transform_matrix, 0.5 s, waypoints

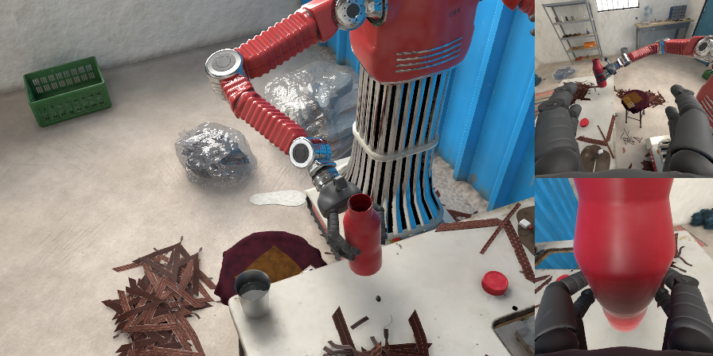R 638 -456 912, 92 16 -36, 12 -99 -12, 48, tips 18 -32 144, 18 32 146, -18 38 146, -18 -36 146. L 476 45 1179, -8 -95 -31, -99 12 -11, 126, tips 18 74 147, 18 -74 147, -18 -74 147, -18 74 147. Camera 1238 -830 1816, -68 19 -71, 33 94 -6
right matrix: 0.377 0.120 0.918 0.638 -0.065 -0.986 0.156 -0.456 0.924 -0.119 -0.364 0.912; gripper: 0.048; thumb: 0.018 -0.032 0.144; index: 0.018 0.032 0.146; middle: -0.018 0.038 0.146; ring: -0.018 -0.036 0.146
left matrix: -0.138 -0.987 -0.080 0.476 -0.302 0.118 -0.946 0.045 0.943 -0.106 -0.315 1.179; gripper: 0.126; thumb: 0.018 0.074 0.147; index: 0.018 -0.074 0.147; middle: -0.018 -0.074 0.147; ring: -0.018 0.074 0.147

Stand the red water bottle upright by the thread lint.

right matrix: 0.328 0.476 0.816 0.654 0.178 -0.879 0.442 -0.317 0.928 0.001 -0.373 0.882; gripper: 0.033; thumb: 0.018 0.000 0.133; index: 0.018 -0.016 0.123; middle: -0.018 -0.013 0.124; ring: -0.018 0.013 0.125
left matrix: -0.138 -0.987 -0.080 0.476 -0.302 0.119 -0.946 0.045 0.943 -0.107 -0.314 1.179
